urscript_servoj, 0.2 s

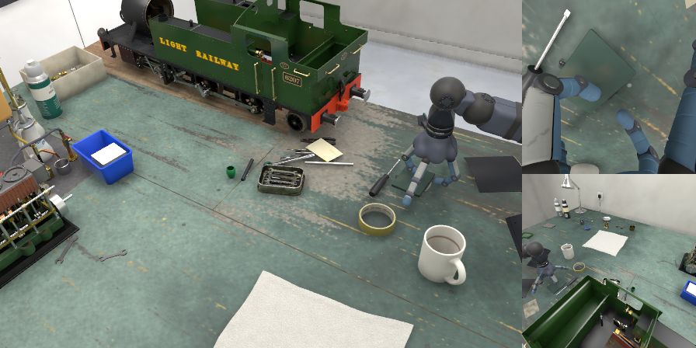R joints -1 43 70 0 -112 -159, 516 10 23, 0 0 -100, -94 33 0, 34, tips 0 -25 133, 114 0 129, 0 25 133, -114 0 129. Torso joints 460. Base. Camera 551 956 849, 30 -68 -67, -93 -35 -6
servoj([-0.0187, 0.7515, 1.2145, -0.0043, -1.9634, -2.7808])
rq_move(197)
set_thumb([0.000, -0.025, 0.133])
set_index([0.114, 0.000, 0.129])
set_middle([0.000, 0.025, 0.133])
set_ring([-0.114, 0.000, 0.129])
set_torso([0.460])
set_base([0.000, 0.000, 0.0000])

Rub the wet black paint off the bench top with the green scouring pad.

servoj([-0.0154, 0.7725, 1.1801, -0.0044, -1.9502, -2.7839])
set_index([0.115, 0.000, 0.129])
set_middle([0.000, 0.025, 0.132])
